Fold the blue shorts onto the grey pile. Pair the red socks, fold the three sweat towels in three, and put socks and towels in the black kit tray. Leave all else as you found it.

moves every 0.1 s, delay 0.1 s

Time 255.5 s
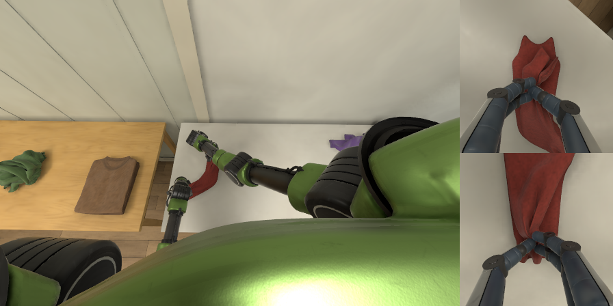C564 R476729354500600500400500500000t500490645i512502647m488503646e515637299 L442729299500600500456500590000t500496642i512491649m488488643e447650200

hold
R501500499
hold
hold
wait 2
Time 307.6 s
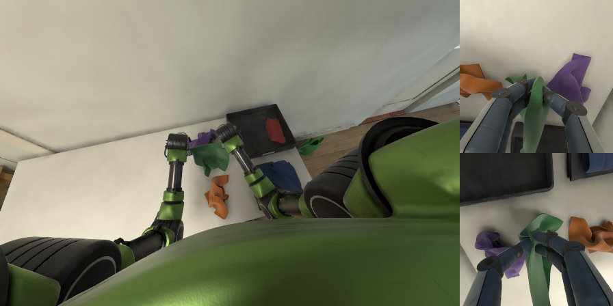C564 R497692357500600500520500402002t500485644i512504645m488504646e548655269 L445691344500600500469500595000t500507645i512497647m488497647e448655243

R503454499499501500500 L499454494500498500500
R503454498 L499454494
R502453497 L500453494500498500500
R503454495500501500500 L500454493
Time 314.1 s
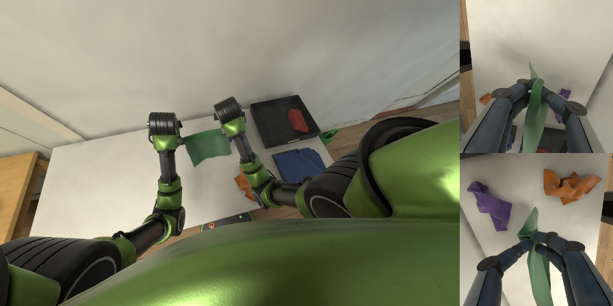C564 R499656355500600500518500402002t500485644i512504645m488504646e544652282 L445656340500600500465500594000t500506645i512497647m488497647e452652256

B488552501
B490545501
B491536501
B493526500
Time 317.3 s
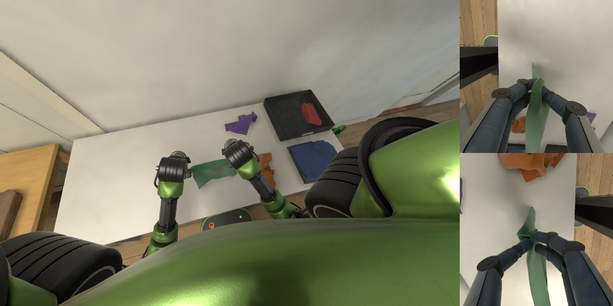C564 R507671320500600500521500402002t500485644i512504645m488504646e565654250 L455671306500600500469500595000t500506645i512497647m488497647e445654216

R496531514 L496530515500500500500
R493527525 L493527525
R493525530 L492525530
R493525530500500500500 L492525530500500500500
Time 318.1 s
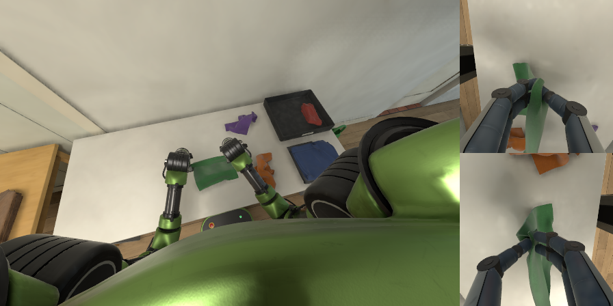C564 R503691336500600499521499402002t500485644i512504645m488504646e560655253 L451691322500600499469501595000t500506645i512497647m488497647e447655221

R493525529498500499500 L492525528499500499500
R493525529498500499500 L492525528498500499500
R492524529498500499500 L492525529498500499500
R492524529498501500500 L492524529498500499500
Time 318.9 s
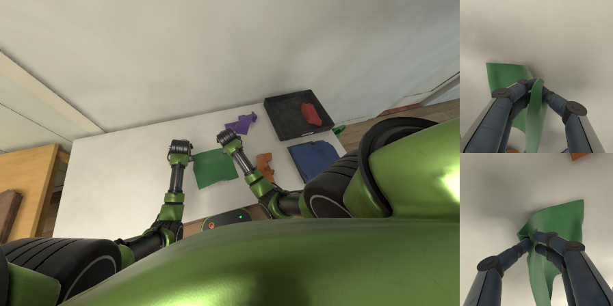C564 R498709357502600492520492402002t500485644i512504645m488504647e548655270 L445709343502600492470508595000t500506645i512497647m488498647e448655242

R492524530496500499500 L492523530496500499500
R492523530496500499500 L492523530496500499500
R493523530495500499500 L492523530495500499500
R493521528495500499500 L493521528495500499500
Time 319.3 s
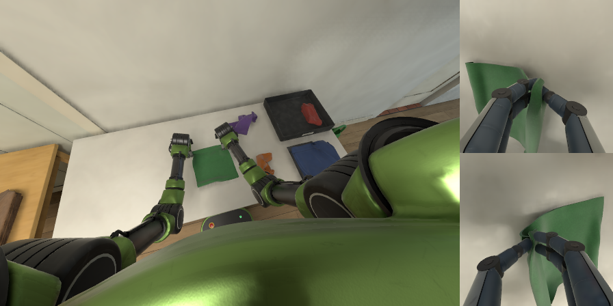C564 R495718367504599487520486403002t500485644i512504645m488504647e541652282 L442718353503599486470514594000t500506645i512497647m488498647e448652256

R494519525495500499500 L494518525495500499500
R495514519497500499500 L495514519497500499500
R497510514498500499500 L496510513498500499500
R498505507 L497505507
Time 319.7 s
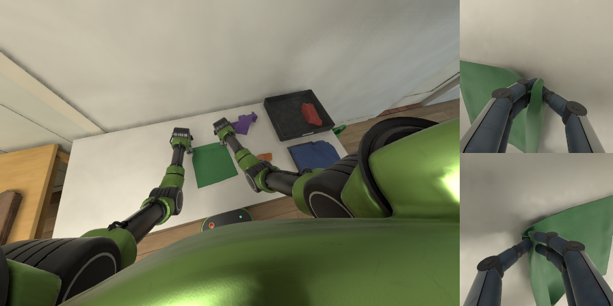C564 R493724375505598481520480404002t500485644i512505645m488504647e535647294 L440724361505598480470520593000t500506645i512497647m488498647e447646270

L499502502
hold
R501499499
L500499499
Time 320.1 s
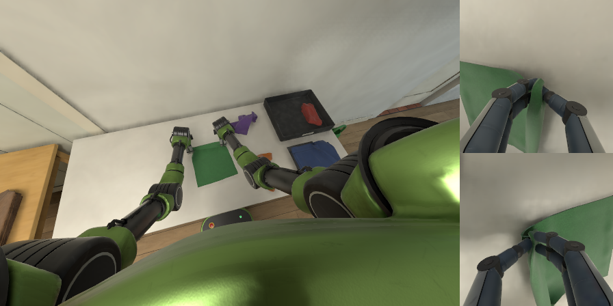C564 R492725377506598480520480404002t500485644i512505645m488504647e533645298 L440725363505598480470521593000t500506645i512497647m488498647e446645274

hold
hold
R500501501499500500500 L499501502499500500500
R499503503 L499502505
R498505506498500500500 L497505509
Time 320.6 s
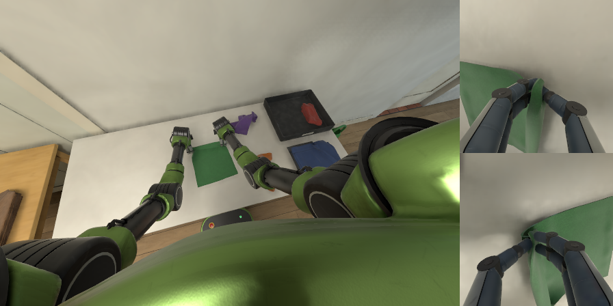C564 R492726377506598480520479404002t500485644i512505645m488504647e533645298 L440726363505598480470521593000t500506645i512497647m488498647e446645274

R498507509 L497506513499499499500
R498508510498500500500 L496508514498499499500
R498508509498500500500 L496507515498500499500
R499506507 L497506511
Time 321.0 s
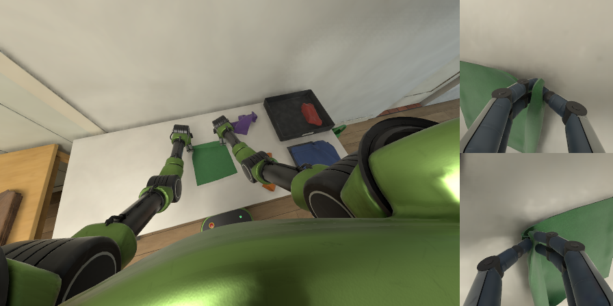C564 R491728380506597478520477405002t500486644i512505645m488504647e531641303 L438728367506597478470523593000t500506645i512497647m488498647e445640282

R500503504 L498503507
R500501501 L499501502500500500500
hold
R500499499
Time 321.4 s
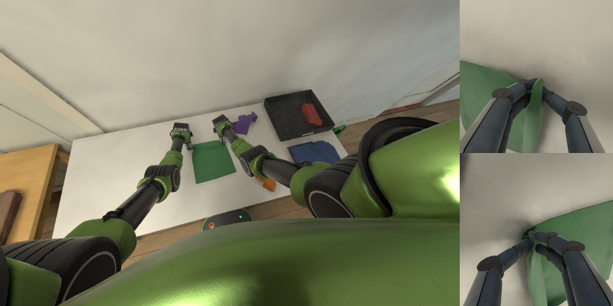C564 R491730382506597476520476405002t500486644i512505645m488504647e529638307 L438730370506597476470524592000t500506645i512497647m488498647e445635288

hold
hold
hold
hold
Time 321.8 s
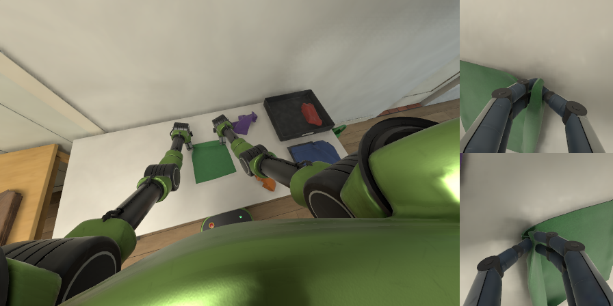C564 R491730382506597477520476405002t500486644i512505645m488504647e529638308 L438730371506597476470524592000t500506645i512497647m488498647e445635289

R501498499
hold
hold
hold
Rt500519491i500486493 Lt500478487i500518490m500518490
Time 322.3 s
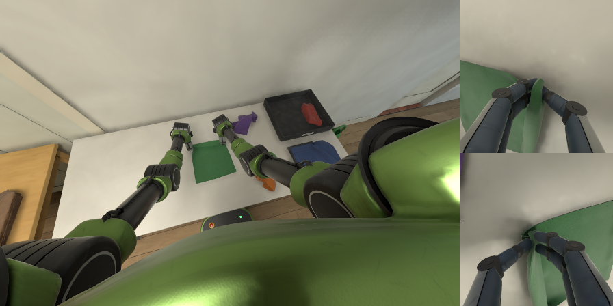C564 R491730382506597477520476405002t500486644i512505645m488504647e529638307 L438730371506597476470524592000t500506645i512497647m488498647e445635289

Rt500510495i500496497m500493495 Lt500489493i500506495m500507495
Rt500492500i500516501m500515500 Lt500512499i500485500m500485500
Rt500479502i500527502m500524500 Lt500528501i500471501m500470501
Rt500476502i500525501m500524500 Lt500529502i500472501m500473501
Rt500484501i500520500m500521500 Lt500521501i500478500m500478500
Rt500494500i500510500m500512500 Lt500509500i500489499m500489499
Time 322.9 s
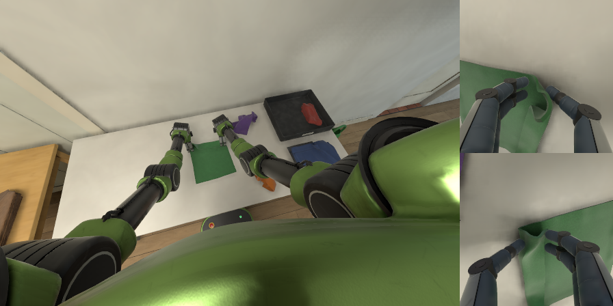C564 R491730382506597477520476405039t500469645i512526647m488524647e529638307 L437730371506597476470524592036t500528646i512475647m488475648e445635289

Lm500495499
Ri500501500 Lt500500499
hold
hold
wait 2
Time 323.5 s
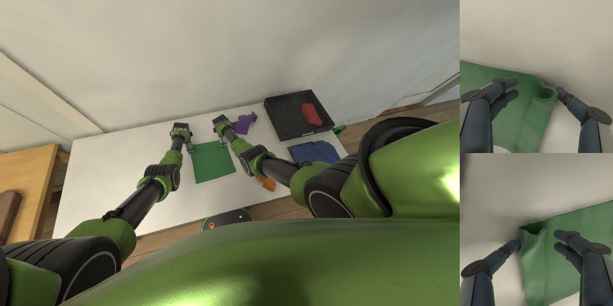C564 R491730382506597477520476405055t500463645i512535647m488535647e529638308 L437730371506597476470524592055t500536645i512464646m488465646e445635289

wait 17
R501499498501500500500t500505500i500495500m500495500 L500498499502500500500t500496500i500505500m500505500
R501500498503500500500 L500498499503500501500
R502501498505500501500t500505500i500495500m500495500 L500499500506500502500t500496500i500505500m500505500
R502502498507500502500t500505500i500495500m500495500 L501499501507501502500t500496500i500505500m500505500
R502503498508500502500t500505500i500495500m500495500 L501500501508501502500t500496500i500505500m500505500
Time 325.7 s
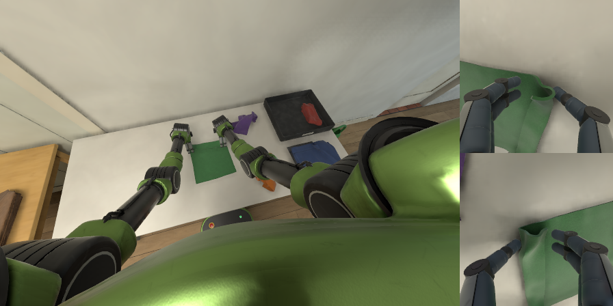C564 R491730382505598479520479404046t500468645i512531647m488531647e530640305 L437730371505598480470521593047t500533645i512468646m488469646e445637286

R502503498509499502500t500505500i500495500m500495500 L501500502509501502500t500496500i500505500m500505500
R502502498509499502500t500505500i500495500m500495500 L501501502509500502500t500496500i500505500m500505500
R502503498508499502500t500505500i500495500m500495500 L500500502509500502500t500496500i500505500m500505500
R502502498507500502500t500505500i500495500m500495500 L500500501507501502500t500496500i500505500m500505500
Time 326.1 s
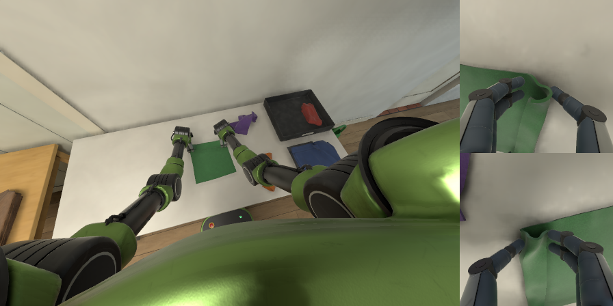C564 R492732382503599489521489403035t500473645i512525647m488525647e533644299 L437730372503599490470511595037t500528645i512474646m488475646e446641281

R501501499505500501500t500505500i500495500m500495500 L500499500505501501500t500496500i500505500m500505500
Rt500505500i500495500m500495500 Lt500496500i500504500m500505500
Rt500505500i500495500m500495500 Li500505500m500505500
Rt500505500i500495500m500495500 Lt500496500i500504500m500505500
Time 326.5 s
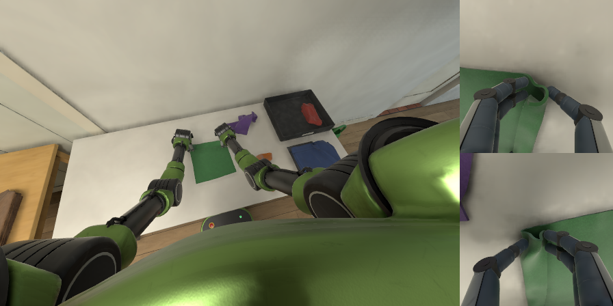C564 R492732382501600496522496402023t500479645i512520647m488520647e534646296 L437730373501600496471504596026t500523645i512480646m488480646e446643277

Rt500505500i500495500m500495500 Li500504500m500505500
Rt500505500i500495500m500495500 Lt500497501i500505500m500505500
Rt500505500i500495500m500495500 Lt500496501m500505500
Rt500505500i500495500m500495500 Lt500496500i500505500m500505500
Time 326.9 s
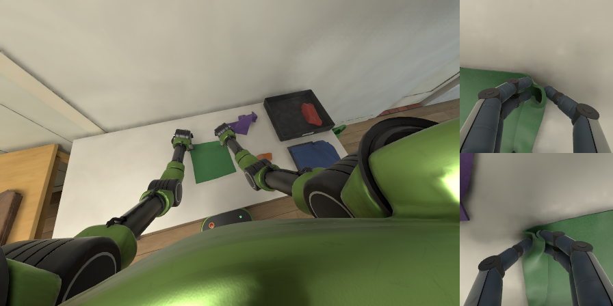C564 R492732382502600496522496402011t500485645i512514647m488514647e534646296 L437730373501600496471504596017t500520645i512485646m488486647e446643277

Rt500505500i500495500m500495500 Lt500495500i500505500m500505500
Rt500505500i500495500m500494500 Lt500495500i500505500m500505500
Rt500506500i500494500m500494500 Lt500495500i500505500m500505500
Rt500505499i500493499m500493499 Lt500495500i500505500m500505500
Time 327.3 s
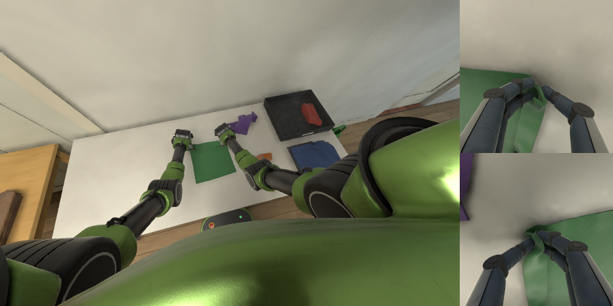C564 R492732382502600496522496402003t500489646i512510647m488510648e534646296 L437730373501600496471504596006t500514646i512490647m488492647e446643277

Rt500502499i500492499m500491499 Lt500495500i500505500m500505500
Rt500505498i500494499m500495498 Lt500494500i500506500m500506500
Rt500515494i500491496m500489495 Lt500498499i500507499
Rt500524488i500485492m500483491 Lt500493497i500506497m500506497
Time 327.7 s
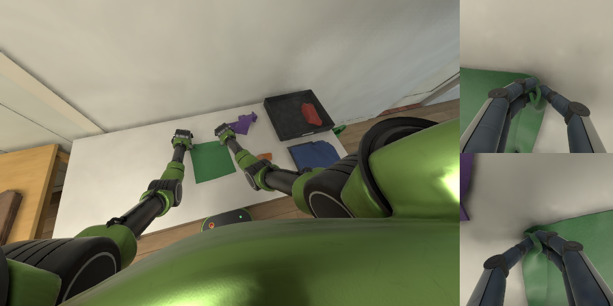C564 R492732382502600496522496402002t500487648i512506648m488508649e534646296 L437730373501600496471504596001t500512647i512493648m488495648e446643277

Rt500529484i500480489m500478489 Lt500483492i500513494m500513494
Lt500474487i500519490m500519490
Rm500479489 Lt500472485i500521489m500520489
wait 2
R501493497501499501500 L501494496501500501500
R502487495 L503488492
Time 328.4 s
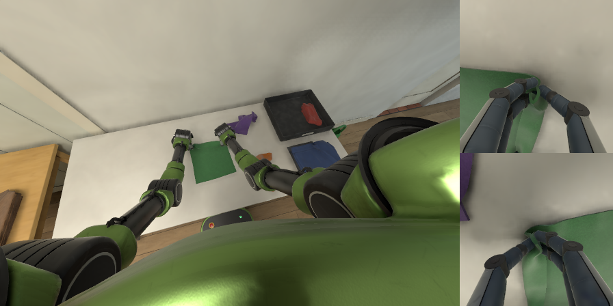C564 R492732382502600496522496402000t500490647i512505647m488507647e534646296 L437730373501600496471504596000t500511646i512494648m488498647e446643277

R503479491502498501500 L504480486502500501500
R504473488503498501500 L506475482502500501500
R504471485503497501500 L506474478502500501500
R505472484 L507474476502500500500
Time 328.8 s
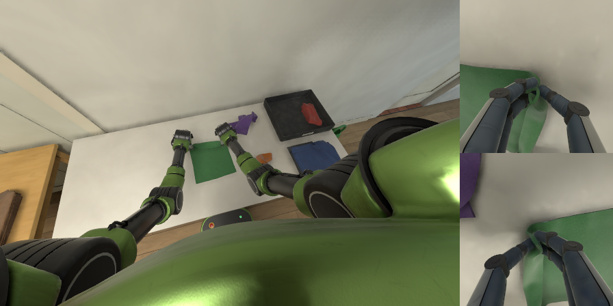C564 R493726380500600498524498403000t500490647i512505647m488507647e538649290 L439725369500600498471502596000t500511646i512494648m488498647e447647269

R505475482501498500500 L507476475
R506477480 L508478474
R506479478500499500500 L509480473
R507480476 L509481472
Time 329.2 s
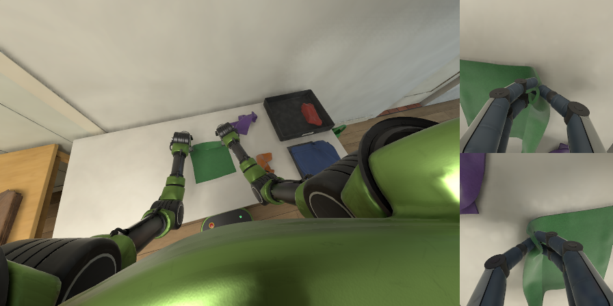C564 R494717374500600500526500403000t500490647i512505647m488507647e542652282 L441716361500600501471499596000t500511646i512494648m488498647e448651258

R508481474500499500500 L509483471
R509482473 L509484470
R509484471 L509486469
R509487470 L509488469
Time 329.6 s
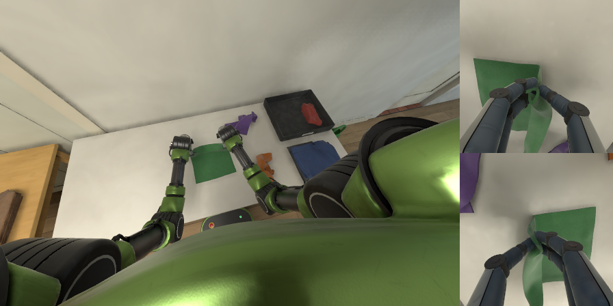C564 R497710366500600501527501404000t500490647i512505647m488507647e546654274 L444710352500600500471500596000t500511646i512494648m488498647e448654248

R509491470 L510491468
R509495469500499500500 L510495467
R509499469 L510499467501500501500
R510503469501499501500 L510504467
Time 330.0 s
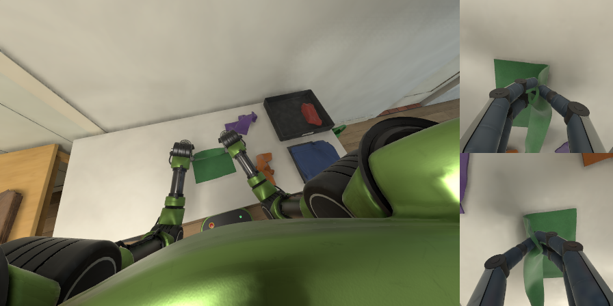C564 R500707356500600501527501404000t500490647i512505647m488507647e551655265 L447707341500600500471500596000t500511646i512494648m488498647e448655237

R509508470502499501500 L510508467502500501500
R509511470503499501500 L510511468503500501500
R509513470504499501500 L509513469504500501500
R509514471505499501500 L509514469505500501500
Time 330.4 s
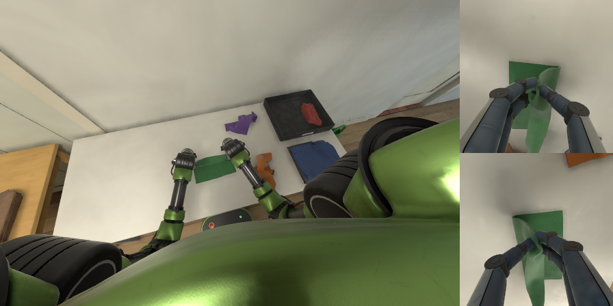C564 R503709345499600503528503404000t500490647i512505647m488507647e558655256 L451709330498600503471497596000t500511646i512494648m488498647e447655225

R509515471505499501500 L509515469505500501500
R509516471504500501500 L509516470504500501500
R509517471504500501500 L509517470504500501500t500478487i500514492
R509517471504500501500 L509517471504500501500
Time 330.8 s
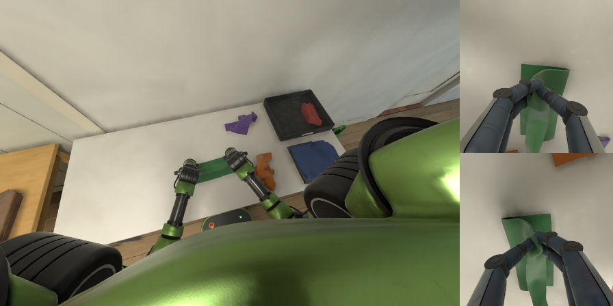C564 R506714336498600508529509405000t500490647i512505647m488507647e565654246 L454714320497600508471491595000t500507645i512502644m488498647e445654213

R509518471504500501500 L509518471504500501500
R509519472504500502500 L509518472504500500500
R508519475504500501500 L508518475504500500500
R507517478503500501500 L507517478503500500500
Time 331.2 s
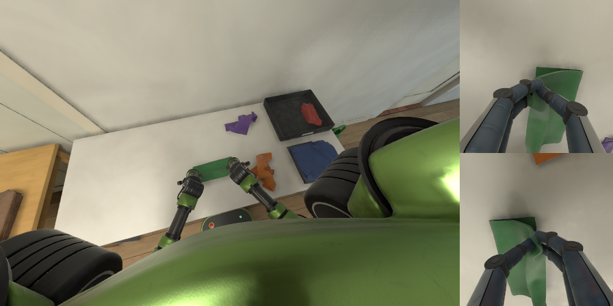C564 R509721326496599513529514405000t500490647i512505647m488507647e573651240 L457721310496599513471486595000t500507645i512502644m488498647e440651205

R505513483503500501500 L505514483502500501500
R504510488 L504510488502500501500
R502505493 L502506493
L501503497
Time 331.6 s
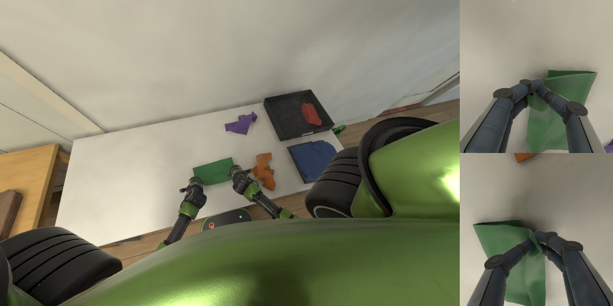C564 R511726320495598517529517406000t500490647i512505647m488507647e579649237 L459726304495599517471483594000t500507645i512502644m488498647e436650201

R501501499
hold
hold
hold
hold
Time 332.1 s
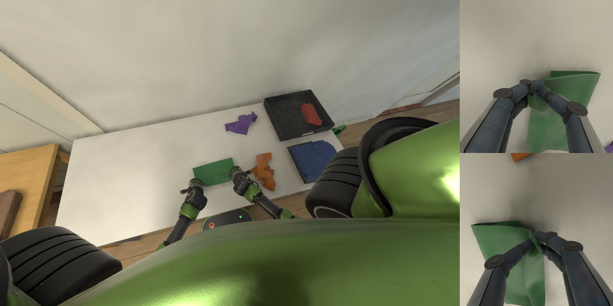C564 R512727319495598517529518406000t500490647i512505647m488507647e580649237 L459727303495598517471482594000t500507645i512502644m488498647e435650201

L500500500
R500500500
hold
L500500500
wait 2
R500501497t500523487i500486492m500484492 L501501498t500483490i500508495m500514492
R501502495t500503496i500504498m500502498 L501502495t500501498i500489501m500495499
R502503493t500481499i500521500m500518500 L502503493t500519501i500473503m500477501
R502503493t500473499i500528500m500523500 L502503493t500526502i500469503m500472501
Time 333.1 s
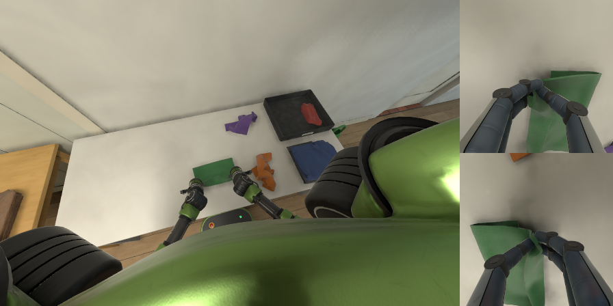C564 R512727319495598517529518406000t500490646i512507647m488508647e580649237 L459727302495598517471482594000t500507644i512500644m488497646e435650201

R502503493t500473500i500527500m500524500 L502503493t500530501i500474501m500473500
R501503494t500485500m500518500 L502503493t500518500i500481500m500481499
R501503494t500495500i500507500m500510500 L501502494i500490499m500490499
R501502495 L501502495t500502500
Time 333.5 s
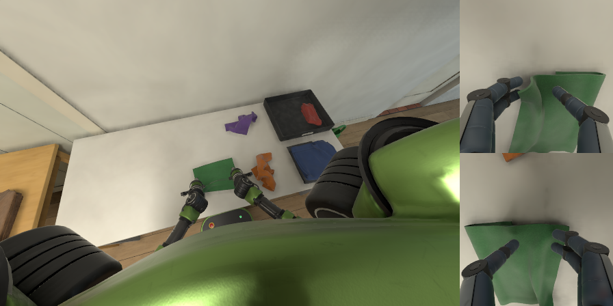C564 R512728316495598517529518406054t500462645i512535646m488533647e582648237 L460728300495598517471482594051t500536646i512468647m488467647e433649200

R502501495 L501501496i500498500m500499500
R502500496 L501500496
R501500496 L501500496
R501500497 L501500496
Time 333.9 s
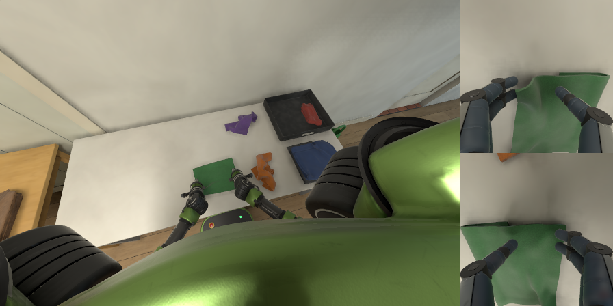C564 R513729315495598517529518406058t500462646i512537647m488537647e583648237 L460729299495598517471482594058t500538645i512463647m488463646e432649200

R501500497 L501500497
R501500497 L501499497
R500499497 L501499497
R500499497 L501500497
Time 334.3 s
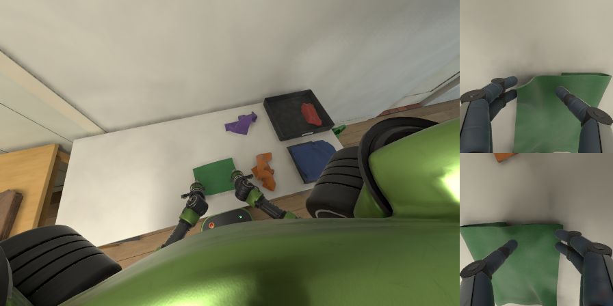C564 R513729314495598517529518406058t500462646i512537647m488537647e584648237 L461729298495598517471482594058t500538645i512463647m488463646e431648199

hold
L500500499
hold
hold
R501497495t500502500i500498500m500498500 L501497494t500498500i500502500m500501500
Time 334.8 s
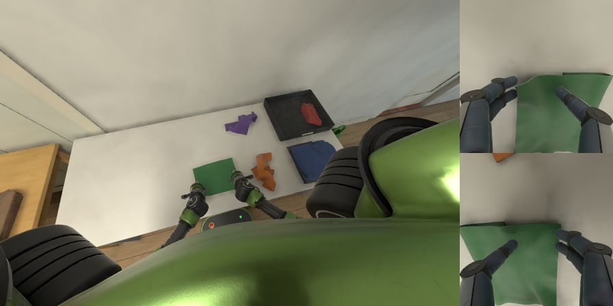C564 R513729313495598517529518406058t500462646i512537647m488537647e584647237 L461729297495598517471482594058t500538645i512463647m488463646e431648199

R502493492t500507499i500494499m500494499 L503492488t500492499i500506499m500505500
R502483492499500499500t500503500i500498500m500498500 L503482489499500500500t500497500i500502500m500502500
R501474496497500499500t500508499i500493499m500493499 L502474495497500499500t500492498i500507499m500507499
R497472504495500499500t500499500i500501500m500501500 L499472505495500498500t500502500i500499500m500501500
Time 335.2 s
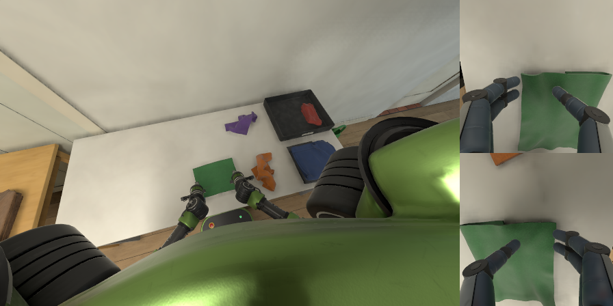C564 R514725311495599516529517406051t500466645i512534646m488534647e587646236 L462725294495598517471483594051t500534645i512466646m488466646e428647198

R494476512493500498500i500501500m500501500 L497477513493500498500i500499500m500499500
R489485521494500498500 L495486524493500498500
R485493527495500498500 L494494531494500498500
R483499530496500498500 L493498536496500499500
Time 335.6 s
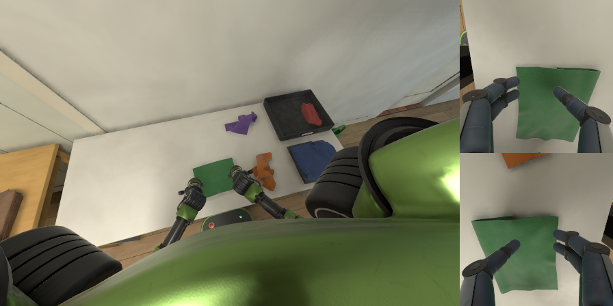C564 R511718316497600509529510405051t500465645i512533646m488534647e582648237 L461718299497600509471491595052t500535645i512466646m488466646e433648199

R483501531496500499500 L493500536497501499500
R487506527 L493505531
R490510521 L495510524498500499500
R494513514499500500500 L497513515
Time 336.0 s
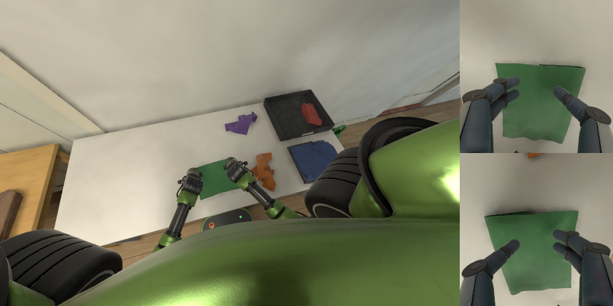C564 R506719325499600505529505404051t500465645i512534646m488534647e571652243 L458719310499600505471495596052t500535645i512466646m488466646e441652207

R496511508 L499512509
R498507504 L499508504
hold
hold
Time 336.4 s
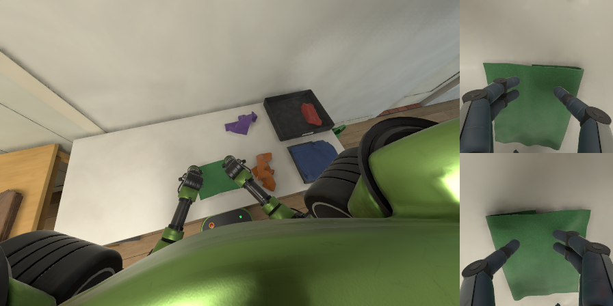C564 R504723328499600504529504404051t500465645i512534646m488534647e567654246 L458723314499600504471496596052t500535645i512466646m488466646e443653212

hold
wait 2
R501503499 L501503498
R501507499 L501507497
R502513499500499499500 L501513496
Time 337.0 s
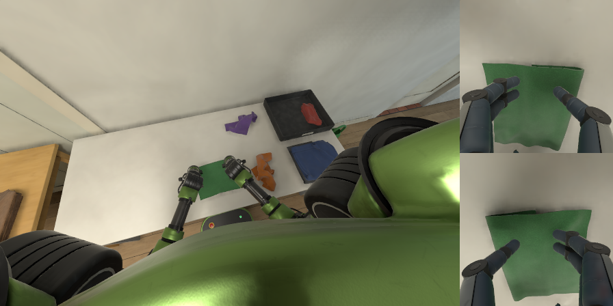C564 R505723329499600504529504404051t500465645i512534646m488534647e567654246 L458723314499600504471496596052t500535645i512466646m488466646e443653212

R502516499 L502516496500499501500
R502518499 L502518496
R502518499500499500500 L502518496
R501515499 L502514496
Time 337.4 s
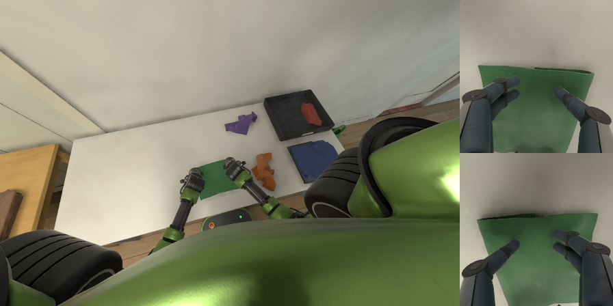C564 R505729328500600504530504405051t500465645i512534646m488534647e567654247 L458729313498600504470496595052t500535645i512466646m488466646e443654213

R501510500 L501510497
R501505499 L501505498500499500500
hold
hold
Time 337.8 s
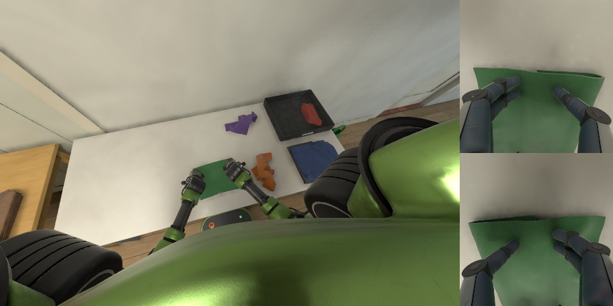C564 R505733329499600504531504405051t500465645i512534646m488534647e566654247 L459733312498600504470496595052t500535645i512466646m488466646e443654213

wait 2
R500501500 L500501499
R500502500 L500502499
R500503500 L500503499
R500503499 L500502500
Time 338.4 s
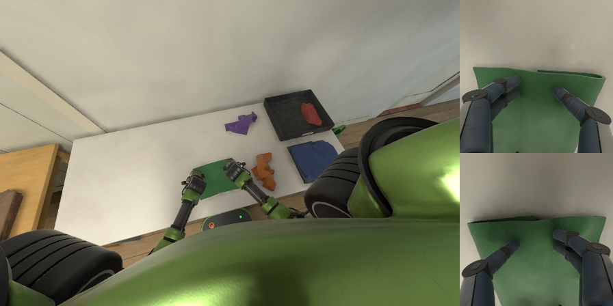C564 R505733329499600504531504405051t500465645i512534646m488534647e566654247 L459733312498600504469496595052t500535645i512466646m488466646e443654213

R500503499 L500502500
R500503499 L500502500
R500503499 L500503499
hold
